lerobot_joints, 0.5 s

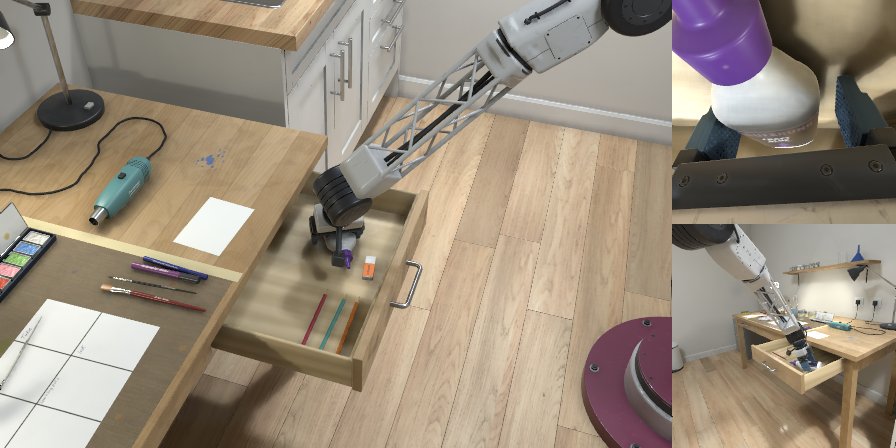R joints -24 20 62 54 -35 48 109, 909 313 22, 21 -36 -91, 87 50 0, 84. Camera 508 1448 1148, 25 -70 -68, -95 -33 -1
{"j1.pos": -24.2, "j2.pos": 20.2, "j3.pos": 61.6, "j4.pos": 53.6, "j5.pos": -34.6, "j6.pos": 47.5, "j7.pos": 108.7, "grip.pos": 89}

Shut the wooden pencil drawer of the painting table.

{"j1.pos": -23.6, "j2.pos": 14.7, "j3.pos": 60.8, "j4.pos": 56.7, "j5.pos": -30.4, "j6.pos": 45.5, "j7.pos": 105.7, "grip.pos": 89}
